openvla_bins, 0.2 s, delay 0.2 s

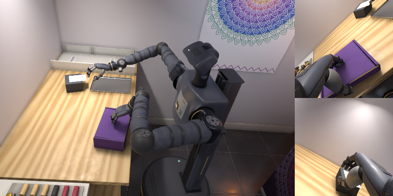R -371 -139 1480, -66 74 12, -67 -52 -53, 30, tips 15 24 124, 21 69 126, 4 69 125, -12 70 121, -28 72 109. L -134 128 1245, -4 78 62, 99 10 -6, 78, tips 15 -1 125, 21 -94 126, 4 -94 125, -13 -93 122, -27 -95 107. Base. Camera 1834, 9 -78 -62

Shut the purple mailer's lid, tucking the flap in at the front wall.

125 113 140 137 123 139 80 128 128 128 128 128 128 128 128 128 128 128 128 128 128 128 128 128 128 128 128 128 205 128 128 128 128 128 128 128 128 128 128 128 128 128 128 128 128 128 128
